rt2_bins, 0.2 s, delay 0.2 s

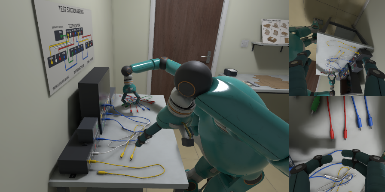R 488 -308 72, -17 18 -97, -98 -10 15, 19, tips 0 -18 129, 12 18 130, -12 18 130. L 350 386 298, 12 -41 -90, 96 26 1, 126, tips 0 75 145, 12 -74 147, -12 -74 147. Base. Camera 418 820 613, -1 -92 -38, -100 0 4

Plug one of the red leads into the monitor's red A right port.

0 127 125 121 129 129 130 216 128 128 128 128 128 128 128 128 128 128 128 128 128 128 128 0 128 128 128 128 128 128 128 128 128 128 128 128
